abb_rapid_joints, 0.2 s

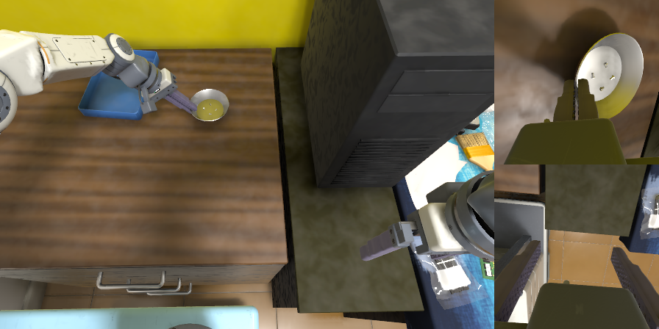R joints 62 4 125 0 50 -62, 423 -457 294, 0 0 -100, 0 -100 0, 80. L joints -18 78 51 41 42 1, 857 -111 38, 11 -50 -86, 18 -84 51, 3. Torso joints 691. Camera 363 -254 671, 45 -1 -89, -2 -100 0
T_ROB_R: MoveAbsJ [62.2,4.3,125.4,0.0,50.3,-62.2], vmax, fine, tool0;
T_ROB_R: g_MoveTo 80.0;
T_ROB_L: MoveAbsJ [-17.6,78.2,51.0,41.2,42.2,0.6], vmax, fine, tool0;
T_ROB_L: g_MoveTo 2.8;
Set_torso [691.3];

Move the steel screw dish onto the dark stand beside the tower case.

T_ROB_L: MoveAbsJ [-17.6,76.9,52.1,41.1,42.5,0.9], vmax, fine, tool0;
T_ROB_L: g_MoveTo 0.0;
